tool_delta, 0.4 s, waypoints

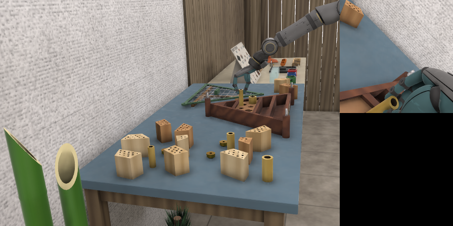R 275 367 1481, -6 100 -3, -94 -5 35, 8, tips 12 28 104, 22 50 106, 5 46 104. Base. Camera 491, -2 28 96, 100 8 0

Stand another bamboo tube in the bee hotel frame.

R499500513500500500492t505515495i496485494m500499499
